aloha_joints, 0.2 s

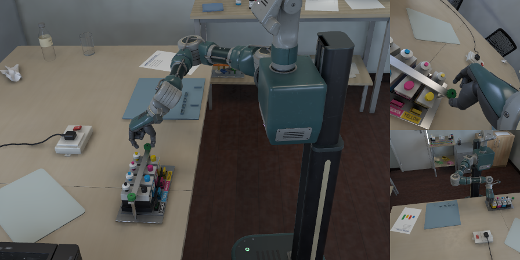R joints 82 43 -90 122 46 -86 87, 507 -77 861, 0 0 -100, 99 -13 0, 25, tips 7 16 124, 15 69 126, 6 43 74, -10 40 66, -21 39 60. Torso joints 601. Base. Camera 310 1152 1768, 1 -82 -57, -100 2 -5
[1.435, 0.759, -1.567, 2.128, 0.796, -1.509, 1.527, 0.27, 0.007, 0.016, 0.124, 0.015, 0.069, 0.126, 0.006, 0.043, 0.074, -0.010, 0.040, 0.066, -0.021, 0.039, 0.060, 0.601, 0.000, 0.000, 0.000]

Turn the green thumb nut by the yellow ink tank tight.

[1.428, 0.713, -1.564, 2.123, 0.784, -1.536, 1.560, 0.16, 0.018, 0.027, 0.124, 0.015, 0.069, 0.126, 0.006, 0.043, 0.075, -0.010, 0.040, 0.066, -0.021, 0.039, 0.060, 0.601, 0.000, 0.000, 0.002]
